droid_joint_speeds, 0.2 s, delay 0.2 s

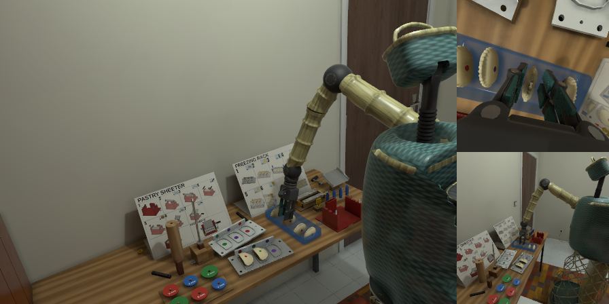R joints 121 -7 16 102 12 -17 89, 698 26 67, -1 24 -97, 100 5 0, 32. Torso joints 742. Base. Camera -507 886 1046, 83 -40 -39, -48 -87 -11

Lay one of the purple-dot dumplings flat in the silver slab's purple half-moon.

[-0.02, 0.00, 0.00, 0.00, 0.00, 0.02, -0.01, 0.71, 0.000, 0.000, 0.000, 0.00]
